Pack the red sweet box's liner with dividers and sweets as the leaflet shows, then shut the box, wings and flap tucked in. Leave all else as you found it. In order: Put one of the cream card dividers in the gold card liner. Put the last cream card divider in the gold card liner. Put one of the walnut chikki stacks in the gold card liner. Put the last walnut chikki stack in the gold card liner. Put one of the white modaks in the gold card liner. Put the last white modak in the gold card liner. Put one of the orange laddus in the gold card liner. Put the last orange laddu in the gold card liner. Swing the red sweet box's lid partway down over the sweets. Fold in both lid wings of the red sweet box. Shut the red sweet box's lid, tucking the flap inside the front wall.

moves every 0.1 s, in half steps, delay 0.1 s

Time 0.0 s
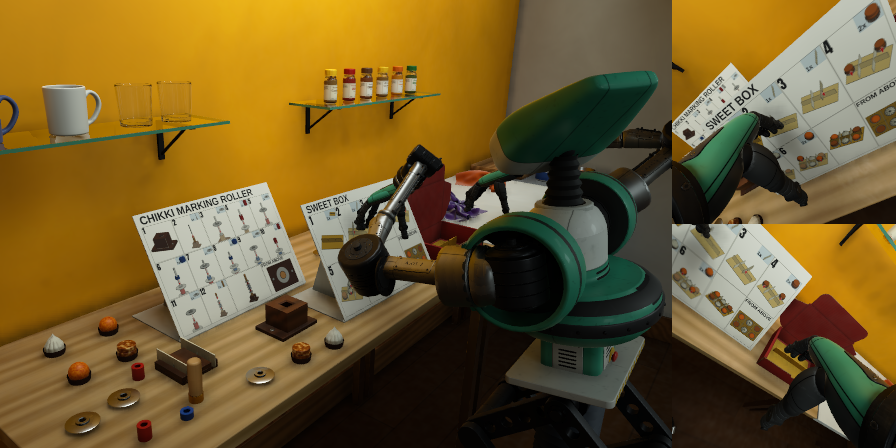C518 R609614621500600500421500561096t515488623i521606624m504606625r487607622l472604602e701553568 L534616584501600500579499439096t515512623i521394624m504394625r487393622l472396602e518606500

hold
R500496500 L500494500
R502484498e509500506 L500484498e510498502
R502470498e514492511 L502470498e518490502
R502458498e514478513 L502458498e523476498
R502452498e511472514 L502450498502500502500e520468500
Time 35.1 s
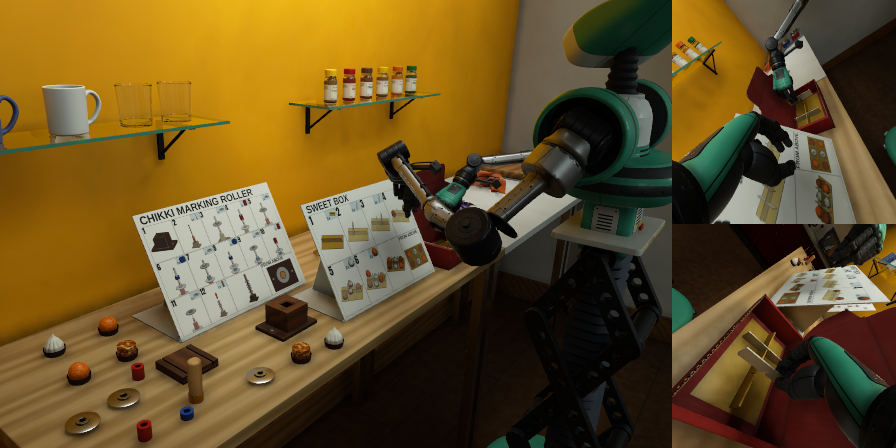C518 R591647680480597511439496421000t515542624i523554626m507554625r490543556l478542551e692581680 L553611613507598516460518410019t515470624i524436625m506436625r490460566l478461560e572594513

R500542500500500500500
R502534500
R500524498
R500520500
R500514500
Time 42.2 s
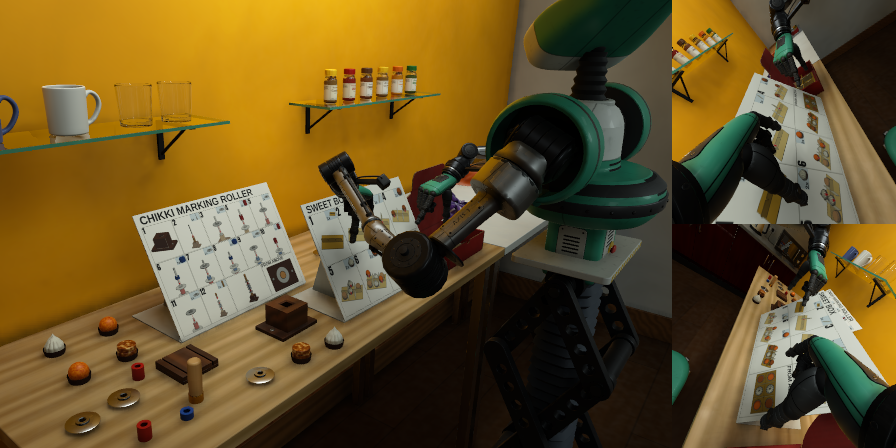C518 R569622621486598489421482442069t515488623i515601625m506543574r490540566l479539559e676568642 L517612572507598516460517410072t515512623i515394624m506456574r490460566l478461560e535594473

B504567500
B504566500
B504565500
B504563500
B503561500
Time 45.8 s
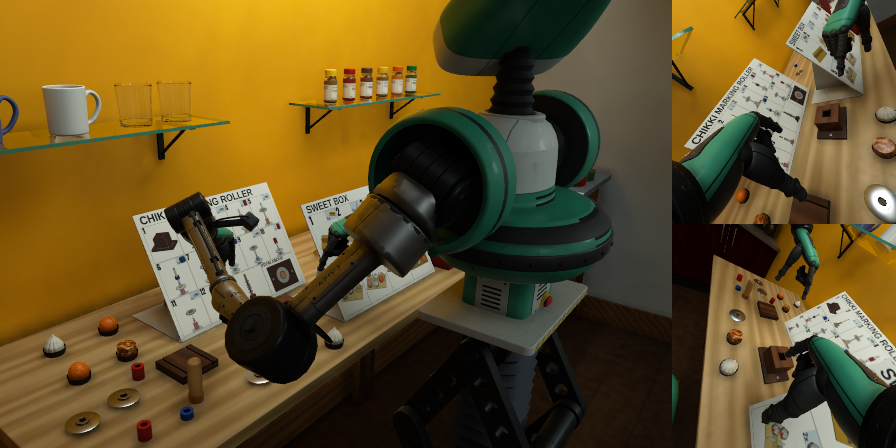C518 R507627545491599495404489475062t515494624i515599626m506543574r490540566l479539559e614576580 L445618511506598517500517402064t515507624i515401625m506456574r490460566l478461560e482595410

R459522418502560490500t500506499i500496499m500500501r500500501l500500501 L409532496499438496500t500497500i500504500
R459522418502560490500t500505499i500501499m500500501r500500501l500500501 L409532496499438496500t500494499m500500501
R459524418504560489500t500502499i500498499 L407532494497438493500t500491500i500504500
R459524418504560489500t500505500i500496500 L407530494497438493500t500493499i500504500
R461524419502558488500t500505500 L409530496499438496500t500498500i500504500
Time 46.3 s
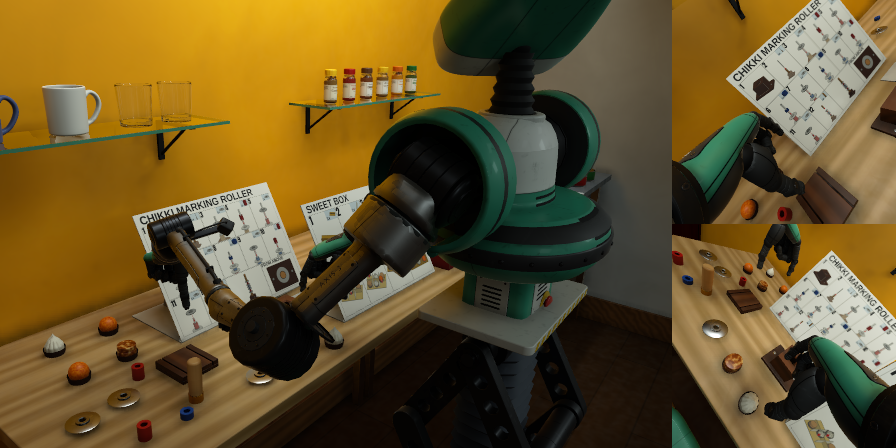C518 R496632525497600499404497527050t515503624i515593626m506543574r490540566l479539560e592598565 L421626510503598517551513415053t515499625i515407626m506457575r490459566l479461560e482597415

R467520428502550490500t500505500i500495500 L409532496499440496500t500498500i500504500r500501500
R474514444502540490500t500504500i500495500e429516427 L413530497499442496500t500497500i500504500
R488508467501524494500i500495500 L423526497496448497500t500497500i500504500
R496502489t500504500l500500499 L439520500496458497500t500497500i500504500
Rt500501500i500499500l501500500 L465510501498474500500t500497500
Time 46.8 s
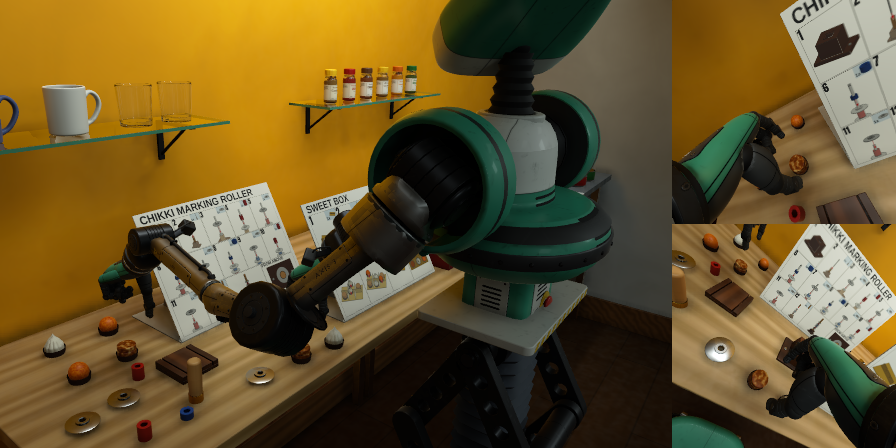C518 R488636509503600501422502562040t515509624i515584625m506544574r490540566l478539560e573606545 L397635508501599516588507453044t515494625i515414626m506456575r490460566l479461560e479595431

L489502502
Lt500501500
Lt500496500i500506500m500500498r500499499l500500499
R498502498 L500504500t500501500i499500500m500500499r500499500l500500499
R492518500 L500520500t500495500i500505500m500500499r500500499
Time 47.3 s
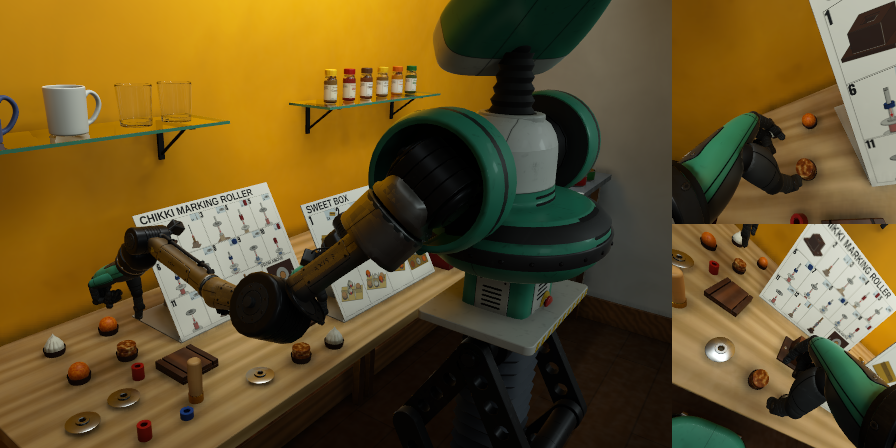C518 R488636509503600501422502562039t515510624i515584625m506544574r490540566l479539560e573606545 L394636508499599516592507460038t515491625i515419626m506456574r490460566l479461559e479595432

R485538501 L500542500t500500499i500497500m500500501r500500501l500500501
R485556501 L500560498
R490564500t500502500i500498500 L500568498t499500500i500499500
R496562499t500504500i500496500m500500499r500500499l500500499 L500562498t500499500
R500552498t500501500i500498500m501500500r500501500l499500500 L500552498t500497500
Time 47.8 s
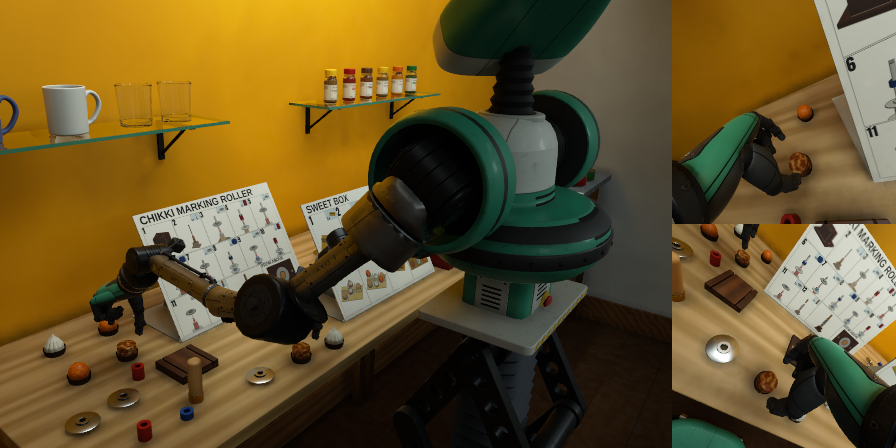C518 R485646510504600501422502562038t515510624i515584625m506544574r490540566l479539560e573607543 L394647508500599515592507460038t515490624i515417626m506456574r490460566l479461560e480597434

R502538498t500501500i500498500m501500500r500501500l499500500 L500538500t500497500i500502500r500500499l500500499
R502526500t500506500i500493500m500500499r500500499l500500499e502500502 L500526500t500493500i500506500m500500498r500500498l500500498
R500514500t500504500i500495500m499500500r500499500l501500500 L500514500t500496500i500504499m501500500r499500500l500500499
R500508502t500504500i500495500 L500508500t500496500i500505500m500500501r500500501l500500501
Rt500504500i500495500r500500501 Lt500497500i500505500m500500501r500500501
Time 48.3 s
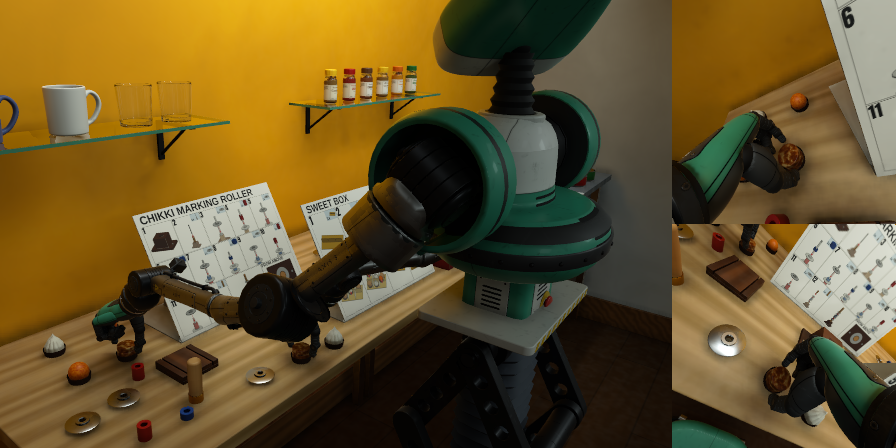C518 R485656509503600501422502562028t515516624i515576626m506543574r490540566l479539559e574608542 L394657508499599516592507460029t515483624i515423625m507456574r490460566l479461559e481597437

R502502500i500495500 L500500500t500497500
Rt500504500i500495500 Lt500496500i500505500
Rt500504500i500494500 L500502500t500496500i500505500
R500500500t500504500i500497500 Lt500496500i500506500
Rt500502499i500497499 Lt500499500i500503499
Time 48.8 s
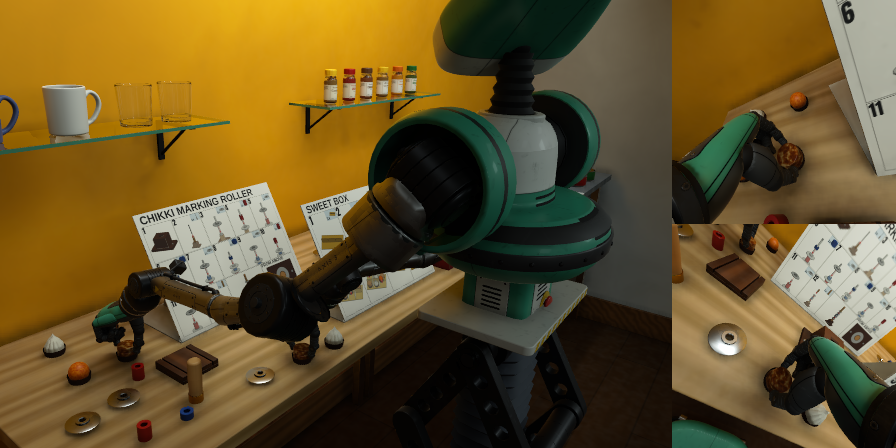C518 R485656510503600501422502562022t516520625i515571626m506543574r490540566l479539559e575608542 L394657508499599516592507460022t515479624i515429626m506456574r490460566l478461560e481597437

Rt500507499i501492498m500500499r500500498l500500499 Lt500493499i500508498m500500498r500500498l501500498
Rt500513497i501486496m500500497r500500497l500500497 Lt501488498i502513497m500500497r500500497
R500498500t501515497i502486496r500500497l501500497 L502496500t501485497i502514497m500500497l501500497
R500486500t501515497i501486497m500500497r500500497 L502484500t501485497i502514497m500500497r500500497l501500497
R500470500m500500497r500500497l501501497 L500466500t501484497m500500497r500500497
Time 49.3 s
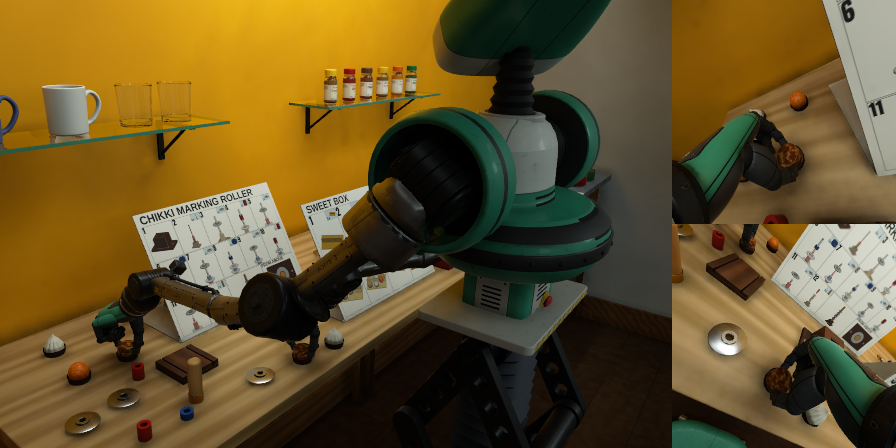C518 R485656510503600501422502562020t515521624i515569625m506543571r490540564l479539557e575608542 L394657508499599516592507460020t515479624i516431625m506456572r490460564l479461558e481597437

R500450500m500500497r500500497 L500442498m500500497r500500497l500500498
R500432500m500500497r500500497l500500498 L502420498t501485497m500500497r500500497l500500498
R503418507m500500497r500500497l500500498 L512406500500502500500
R507414516502502500500 L528406502500506500500i502515496m500500497r500499497l500499498
R520426534502506498500m500500497r500501498l500501498e500486529 L557422501500512500500
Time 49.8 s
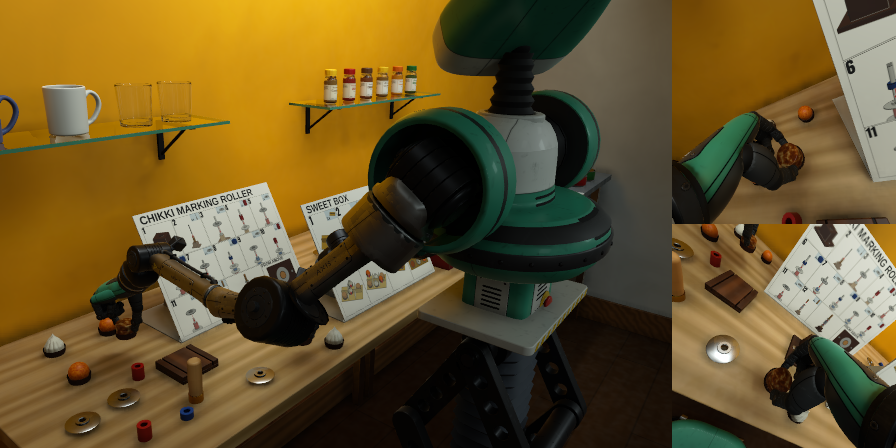C518 R486640510503600501422502562020t515522624i514569625m506544566r490540559l479540553e573606544 L396639508499599516591508460020t515478624i515430625m506456567r491460559l479461554e480597431

R532444553500510498500e517488538 L583440502500518498500m500500497l500499498
R544464574500514500500e540492545 L603454504500524498500m500499498r499499498
R552478588500516500500m500501498r499501499l500501499e556494548 L611460506498526498500
R557484593500518498500e562490549 L615464506498526498500
R557484593500518498500 L615464505500526498500m500499499r500498499l500499499
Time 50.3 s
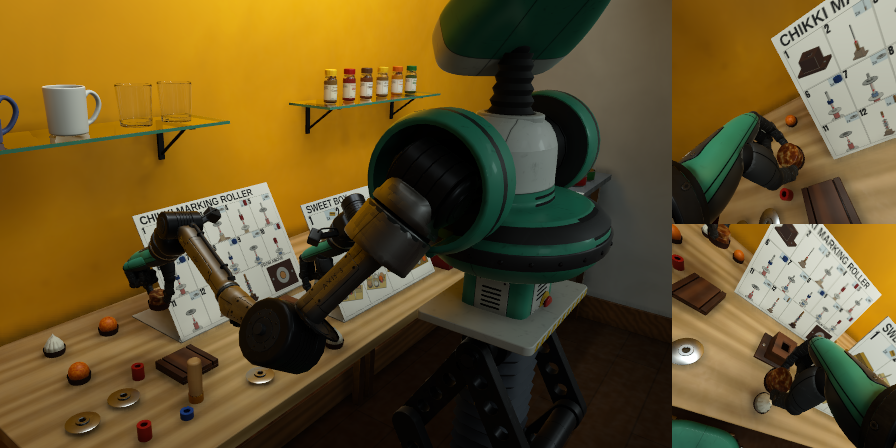C518 R494630524503600501428502569020t515522624i514569625m506544564r490541557l479541552e580604553 L416626508501599516584508446020t515478625i516431625m506455564r490459557l479459552e485601421

R555484592500516498500m500501500r500501499 L615464505500526498500
R555484592502516500500 L615464505498526498500e513502464
R557482593502518500500 L615464505498526498500
R557482593500518500500 L611466504498526498500
R555484592500516498500e566464536 L599470503500522498500
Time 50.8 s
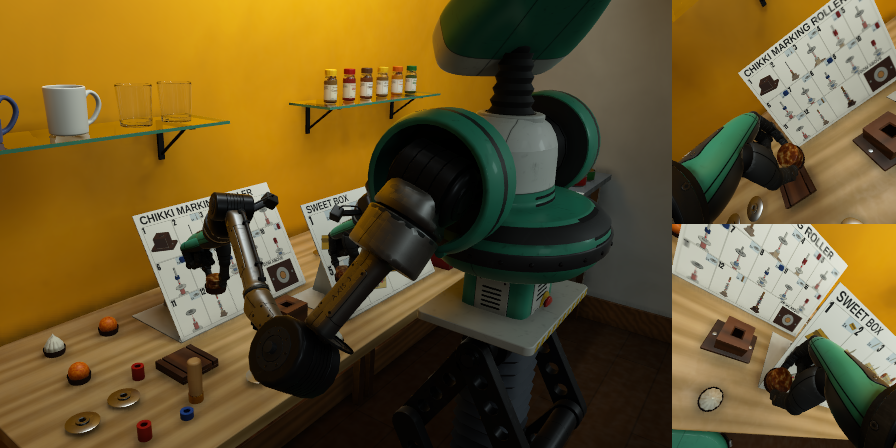C518 R510625550503600500441502580021t515522624i514569625m506545563r490542556l478541551e601598565 L448616509504599515569508428021t515478625i516431625m506454563r490457556l478458551e490602410

R554484588500516498500 L579476503500518498500
R546484576502514498500 L546486503
R537488560502512498500
R520492534
hold
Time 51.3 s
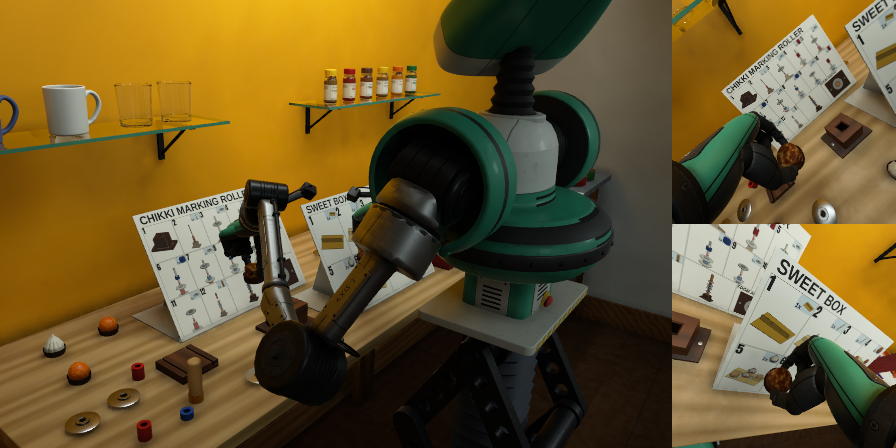C518 R522622569504600500451502587021t515522624i514569625m506545563r490542556l478541551e614591571 L461612510506599514561508421021t515478625i516431625m506454563r490457556l478458551e491603409

R500500500500500500500
R500500500
hold
hold
B500498500
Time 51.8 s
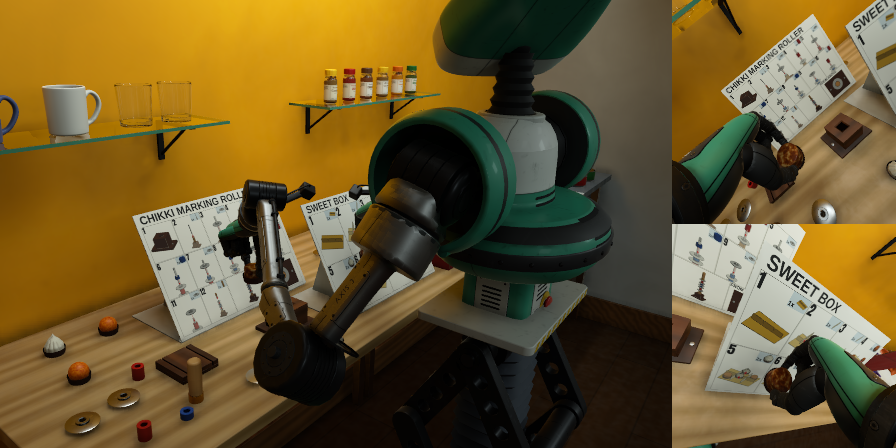C518 R522621570504600500451502587021t515522624i514569625m506545563r490542556l478541551e614590571 L461612510507599514561507421021t515478625i516431625m506454563r490457556l478458551e491603409

B500493500
B499487500
B499482500
B498478499
B498473499
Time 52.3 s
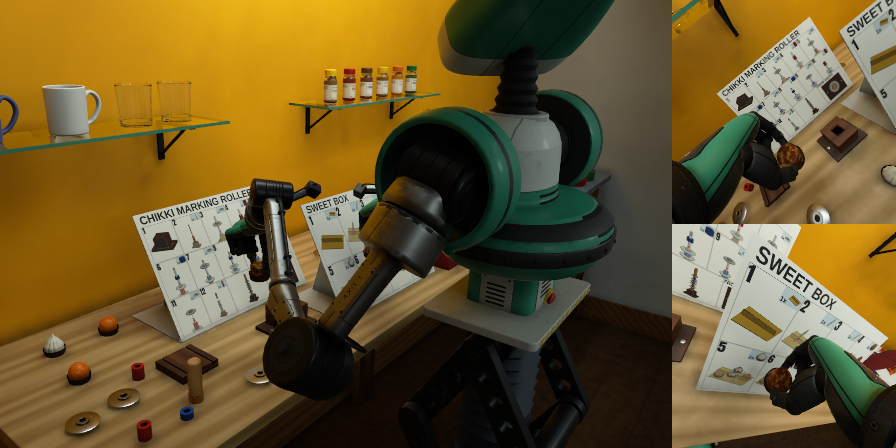C518 R527621575504600500451502587021t515522624i514569625m506545563r490542556l478541551e619590576 L466612515507599514561507421021t515478625i516431625m506454563r490457556l478458551e495603414

B498468499
B498463500
B498459499
B497455499
B497451499
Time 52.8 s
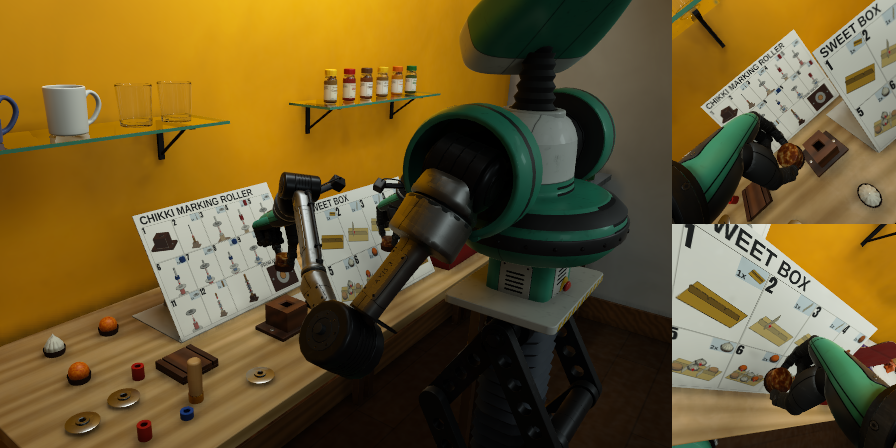C518 R540621589504600500451502587021t515522624i514569625m506545563r490542556l478541551e632590590 L479612530507599514561507421021t515478625i516431625m506454563r490457556l478458551e508603429

B497448499
B497446499
B496444499
B496441499
B497440499
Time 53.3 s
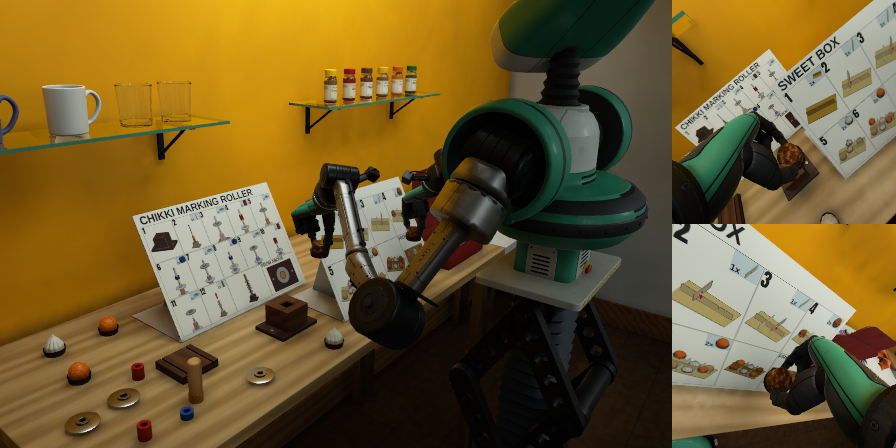C518 R557621608504600500452502587021t515522624i514569625m506545563r490542556l478541551e647590606 L496612548507599514561507421021t515478625i516431625m506454563r490457556l478458551e523603445

B497439499
B496439499
B496438499
B496439499
Rt500514497i503486496r500501499 B496440499
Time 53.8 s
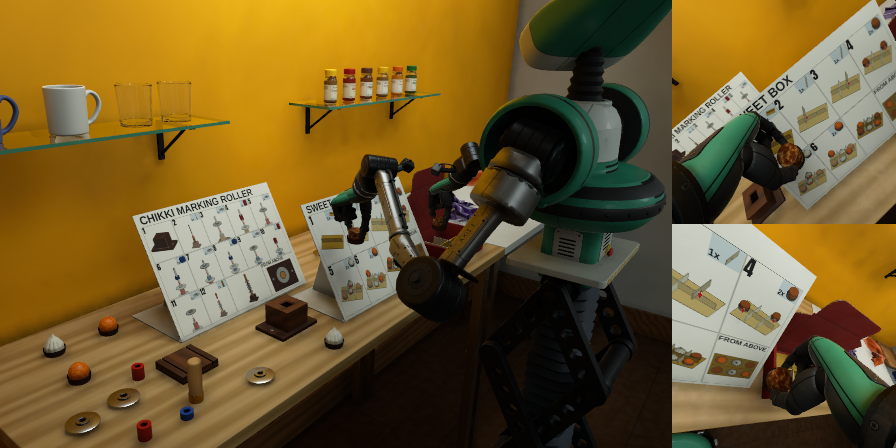C518 R581621634504600500452502588021t515522624i514569625m506545563r490542556l478541551e673590634 L519612574507599514560507421021t515478625i516431625m506454563r490457556l478458551e548603473

B496442499
L500500498 B497444499
B497446498
B497448499
B497451499
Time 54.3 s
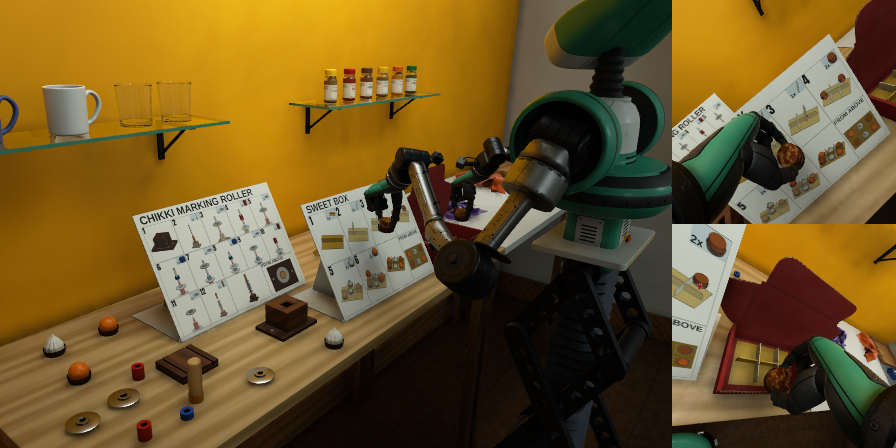C518 R599622653504600500452502588021t514522624i516569625m506545563r490543556l478541551e689590651 L537612594507599514560507420021t515478625i516431625m506454563r490457556l478458551e563603491

Lt502485497i501514497 B497455499
B497459499
B498463499
Rt502515497i501487497 B498468499
B498473500
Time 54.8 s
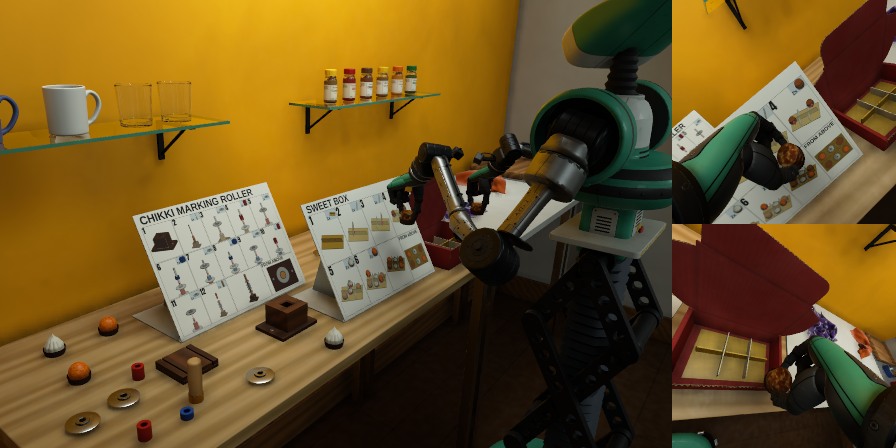C518 R615622671504600500453502588021t514522624i516569625m506545563r490543556l478541551e707590670 L553612611507599514560507420021t516478625i515430626m506454563r490457556l478458551e581603510

B499478500
B499482500
B499487499
B499493500
hold
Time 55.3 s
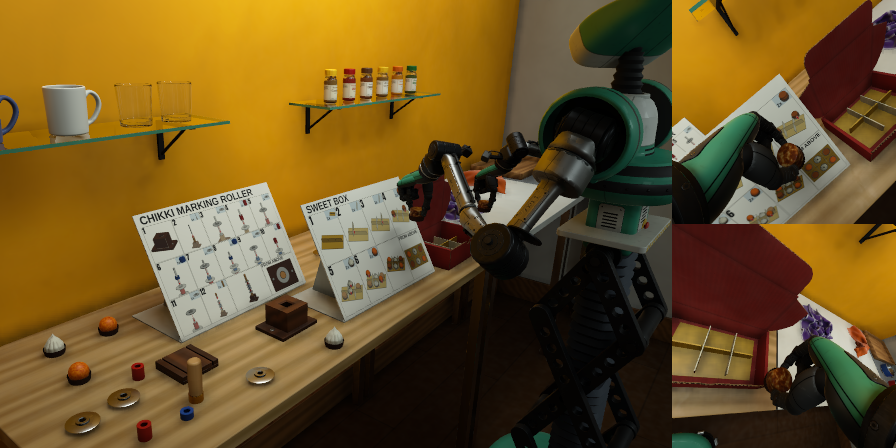C518 R621622677504600500453502588021t514522624i515569625m506545563r490543556l478541551e712590675 L559612618507599514560507420021t516478625i515430626m506454563r490457556l478458551e586603515

Rt503514497
Lt500485496
hold
hold
L518500522500504500500
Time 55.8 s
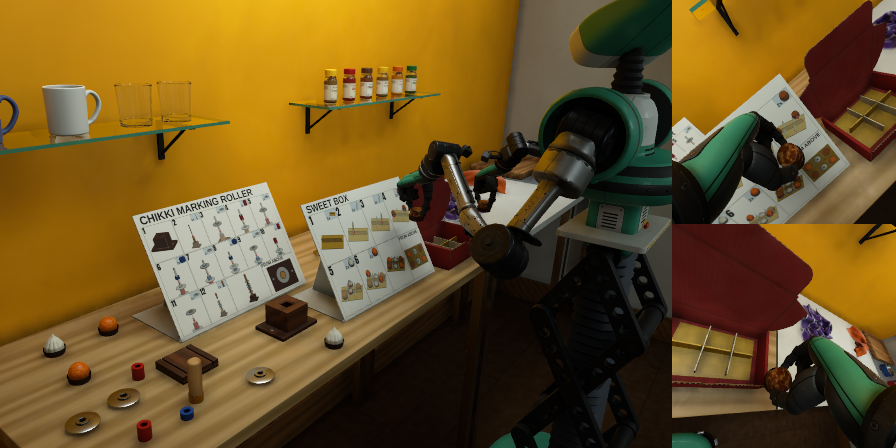C518 R621621676504600500453502588021t516522624i515569625m506545563r490543556l478541551e712590676 L559612617507599514560507420020t516478624i515430626m506454563r490457556l478458551e586603516

L533502541500506500500
L547506560500510500500
L555510570500512500500
L561520573500518500500
L559530573500522500500
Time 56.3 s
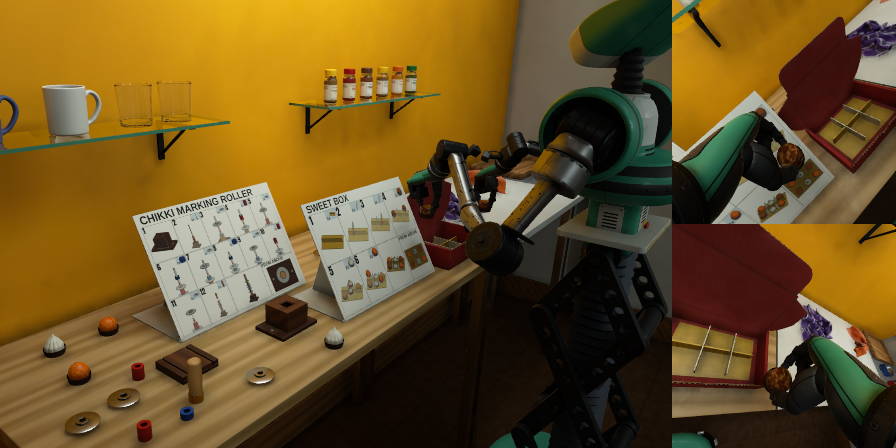C518 R621622676504600500453502588021t516522624i515569625m506545563r490543556l478541551e712590676 L570614632508599513552507415020t516478624i515430626m506454563r490457556l478458551e587606528

L554546568500530500500
L549558563500534500500
L546566558502536500500
L544566556502536500500t499486497i502515496
L540558547502532498500
